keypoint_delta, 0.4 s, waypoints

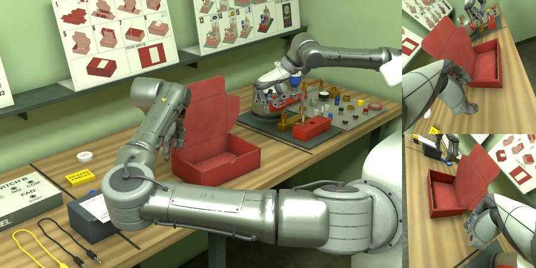R 201 621 1468, 0 100 0, -100 0 8, 0, tips 23 48 87, 19 51 134, 7 47 80, -11 43 72. L -91 635 1233, -1 100 -1, -31 -1 -95, 60, tips 12 -13 134, 25 -89 135, 7 -89 135, -11 -89 131. Base. Camera 1573, -1 43 90, 100 2 0

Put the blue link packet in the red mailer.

R500500500500500500500500500t500499500i499500500m500500500r500500500 L489486474521501493485500510t500500500i500500500m500500500r500500500 B500500500
